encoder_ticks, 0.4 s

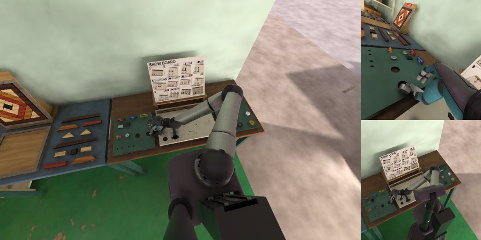R joints 33 92 50 113 -13 -27 -60, 448 257 931, 4 39 -92, 73 61 29, 29, tips 15 25 124, 24 69 126, 6 69 125, -10 40 66, -21 39 60. Torso joints 883. Base. Head -12 60. Camera 8 140 1752, 49 -10 -87, -20 -98 0
2420,3092,2617,3337,1897,1745,1369,29,15,25,124,24,69,126,6,69,125,-10,40,66,-21,39,60,883,0,0,2048,1917,2732

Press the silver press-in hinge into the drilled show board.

2412,3160,2614,3289,1867,1752,1348,29,15,24,124,24,69,126,6,69,125,-10,40,66,-21,39,59,884,0,0,2048,1917,2732
